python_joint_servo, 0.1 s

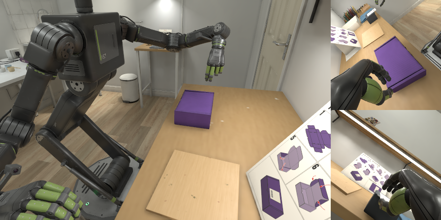R joints -24 25 63 87 124 -66 -85, 300 -563 878, 82 15 -55, 54 11 83, 25, tips 15 30 123, 21 68 125, 4 71 125, -12 71 121, -27 73 109. L joints 67 35 -51 74 93 -95 -55, 518 183 925, -8 11 -99, 2 99 10, 16, tips 15 -31 124, 24 -62 125, 6 -62 125, -10 -40 66, -21 -39 59. Torso joints 382. Base. Camera 545 -740 1241, -23 84 -48, 97 26 -1
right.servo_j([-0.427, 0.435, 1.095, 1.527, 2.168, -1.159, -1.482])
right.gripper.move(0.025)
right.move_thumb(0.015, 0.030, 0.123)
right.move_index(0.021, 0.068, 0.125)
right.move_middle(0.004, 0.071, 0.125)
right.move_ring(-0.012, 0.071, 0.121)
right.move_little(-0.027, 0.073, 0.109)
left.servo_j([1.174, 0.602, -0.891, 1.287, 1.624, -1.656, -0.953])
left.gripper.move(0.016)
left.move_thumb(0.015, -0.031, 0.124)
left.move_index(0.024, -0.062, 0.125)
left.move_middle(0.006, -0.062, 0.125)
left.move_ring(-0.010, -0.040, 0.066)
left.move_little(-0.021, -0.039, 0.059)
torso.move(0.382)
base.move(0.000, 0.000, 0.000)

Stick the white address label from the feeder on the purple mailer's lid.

right.servo_j([-0.335, 0.456, 1.101, 1.339, 2.209, -1.182, -1.587])
right.gripper.move(0.032)
right.move_thumb(0.015, 0.023, 0.124)
right.move_index(0.021, 0.070, 0.126)
right.move_middle(0.004, 0.070, 0.125)
left.servo_j([1.175, 0.603, -0.891, 1.288, 1.624, -1.658, -0.952])
left.gripper.move(0.017)
left.move_thumb(0.015, -0.031, 0.125)
left.move_index(0.024, -0.063, 0.125)
left.move_little(-0.022, -0.039, 0.060)
